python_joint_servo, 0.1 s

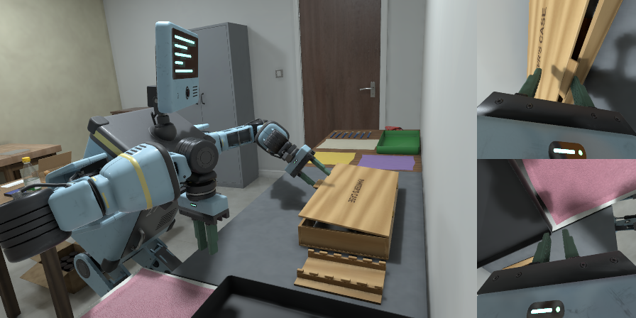R joints 143 57 -90 120 -74 98 -11, 437 -252 135, 0 0 -100, -97 25 0, 24. L joints 130 70 -91 131 -133 68 -22, 562 299 115, 77 -1 -64, -64 2 -77, 57. Torso joints 273. Base. Camera 821 -790 495, -45 86 -25, 89 45 -9
right.servo_j([2.494, 0.991, -1.564, 2.102, -1.287, 1.714, -0.185])
right.gripper.move(0.024)
left.servo_j([2.261, 1.230, -1.588, 2.290, -2.319, 1.187, -0.384])
left.gripper.move(0.057)
torso.move(0.273)
base.move(0.000, 0.000, 0.000)

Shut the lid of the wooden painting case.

left.servo_j([2.245, 1.232, -1.592, 2.293, -2.340, 1.179, -0.375])
left.gripper.move(0.056)
